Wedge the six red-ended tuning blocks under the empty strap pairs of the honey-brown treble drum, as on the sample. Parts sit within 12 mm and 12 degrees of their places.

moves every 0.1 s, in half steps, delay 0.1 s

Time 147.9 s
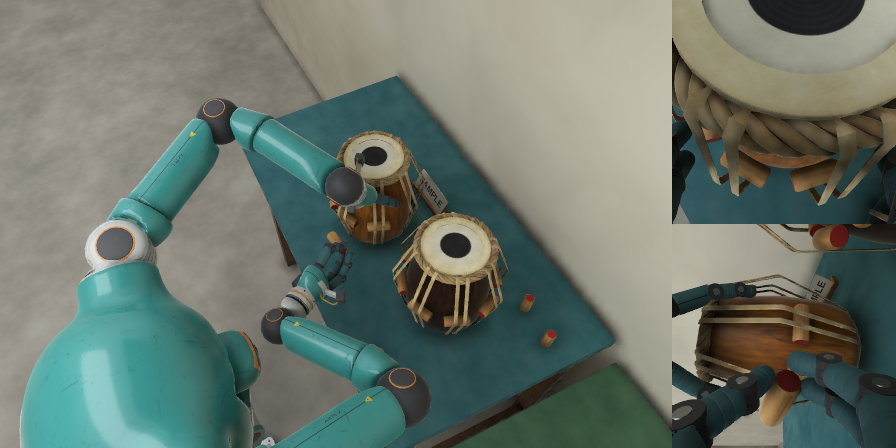C555 R490747403555516582512595473012t500485645i512510644m488518647e514715313 L499738434514584552597500474126t500575645i512426646m488426647e428681442

Rm500489496
Rt500506498m500490496
Ri500501500m500491497
Rt500505498
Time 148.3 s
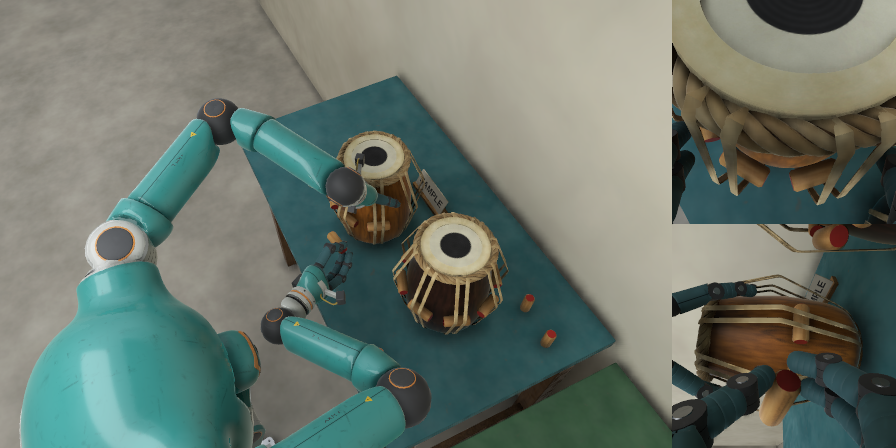C555 R490747403555516582512595473012t500485646i512511644m488518647e514715313 L500738434514584552597500474126t500575645i512426646m488426647e429681442

Ri500502501 Lt500497500i500503500m500503500
L501500502t500489500i500512500m500511500
Ri500501500m500490497 Lt500488500i500512500m500512500
L502500503t500489500i500512500m500511500
Lt500492500i500511500m500510500
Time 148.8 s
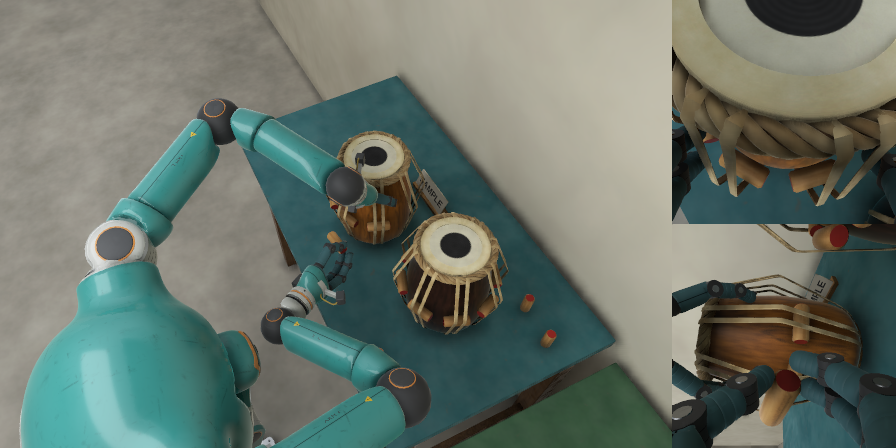C555 R490747403555516582512595473013t500485646i512512645m488518647e514715313 L500738434514584552597500474110t500564646i512438647m488437647e429681442

Rt500506498i500499500 L501500502t500494500i500512500m500501500
Rt500507498 L501500502t500495500i500510500m500498500
Lt500494500i500505500
Lt500493500i500499500
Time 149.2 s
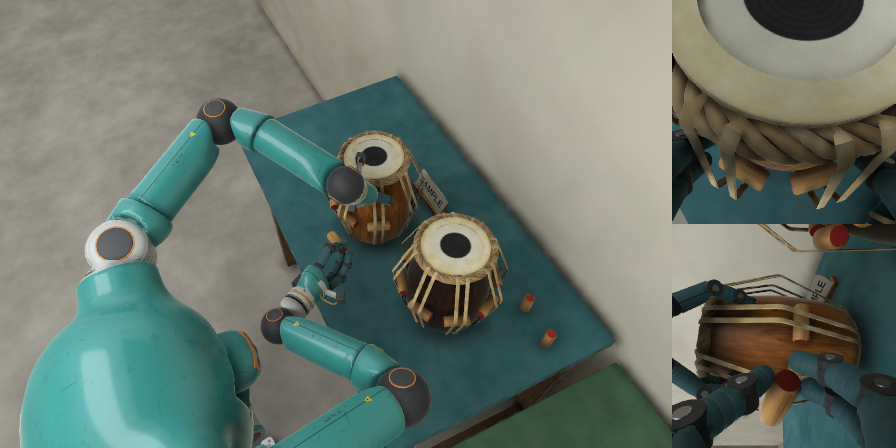C555 R490747403555516582512595473013t500485646i512511645m488518647e514715313 L500738434514584552597500474096t500557646i512449647m488438647e428681442

Rt500506498m500491497 Lt500498500i500501500m500501500
Rt500505498i500501500m500492497 L500500500i500506501m500505501
Rt500504499i500502501m500492498 L498500501500504500500t500500501i500508500m500506501
Rm500493498 L494500501500508500500t500496501i500510500m500508501
L490500504500514500500t500493501
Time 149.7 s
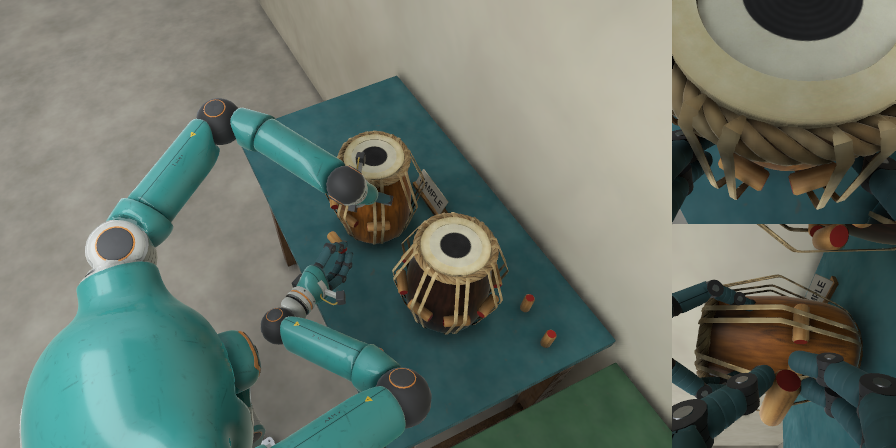C555 R490747403555516582512595473013t500485646i512512645m488518647e514715313 L500738435514584552596500473093t500555646i512449647m488440647e428681442

Rt500504498i500501500 L487500506500518500500t500490500i500509500m500504500
Rt500503498i500502500m500494498 L481500507500526500500t500489500i500510500
Rt500503499m500495499 L476500510502534499500t500488500i500512500m500504500
Rt500504499i500501500m500493498 L476500515502538499500i500514500m500506500
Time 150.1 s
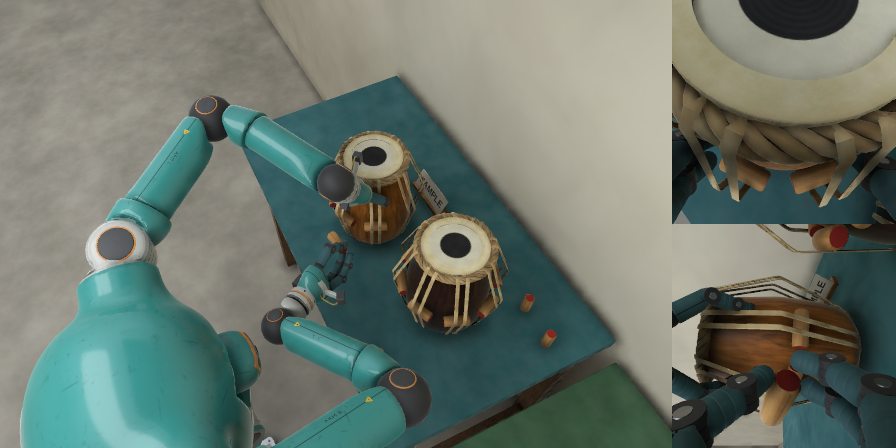C555 R490747403555516582512595473014t500484646i512513646m488518647e514715313 L498738435520584550593500462092t500555646i512449646m488442647e423680445

R500500500t500507497i500498499m500491497 L477500516500540500500
Rt500509497i500496499m500490497 L481498514500540500500t500489501i500517500m500508501
Rt500508497i500497499 L482498516499540498500t500488501i500518500m500509501
L483498515499542498500t500487501i500519500m500510502
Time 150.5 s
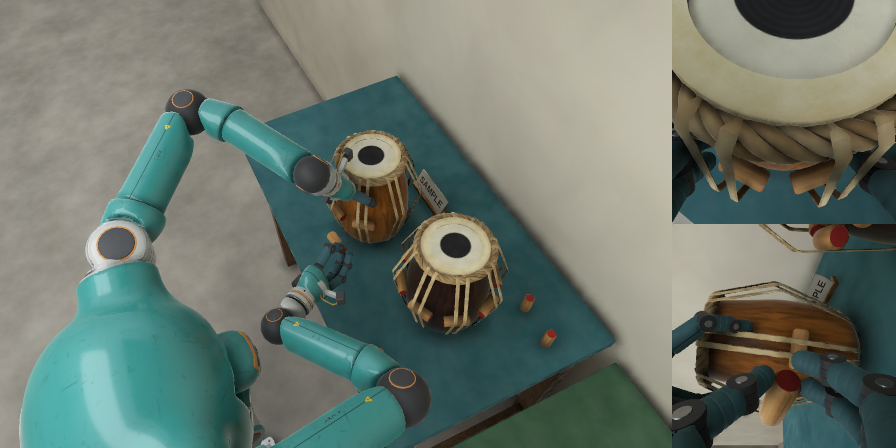C555 R490747403555516582512595473013t500485646i512512645m488518647e514715313 L492738438533584543579501439091t500553646i512448646m488442647e407679450

Rt500506498m500491497 L484500519502542499500t500485500i500520500
L485500521502542499500
Rt500505498i500501500 L486500520500542500500t500483500i500522500m500511501
Rm500492497 L488500519500542500500t500482500i500523500m500512501
